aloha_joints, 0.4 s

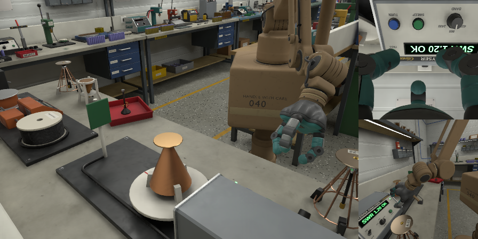R joints -9 52 149 -31 56 -12, 715 15 1136, 62 -34 -71, 73 59 35, 50, tips 0 -36 120, 31 18 120, -31 18 120. Torso joints 357. Camera 1309 -83 1491, -86 -25 -44, -26 97 -4
[-0.160, 0.900, 2.604, -0.550, 0.979, -0.214, 0.38, 0.000, -0.036, 0.120, 0.031, 0.018, 0.120, -0.031, 0.018, 0.120, 0.357]

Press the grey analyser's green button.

done
